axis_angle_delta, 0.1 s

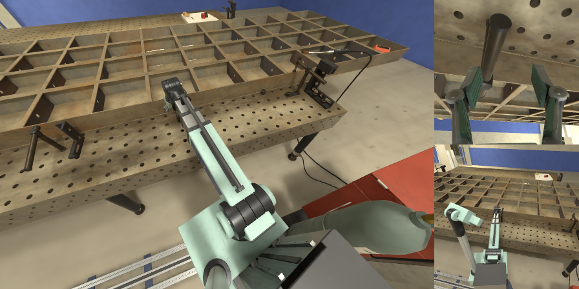R 715 -21 256, 49 -1 -87, -7 100 -5, 60. Base. Camera 16 130 823, 49 -32 -81, -55 -84 0

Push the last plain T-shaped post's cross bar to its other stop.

position: 0.1 -0.4 -0.2; rotation: 0.46 0.00 -0.89 3.9
base: 0.0 0.0 0.0
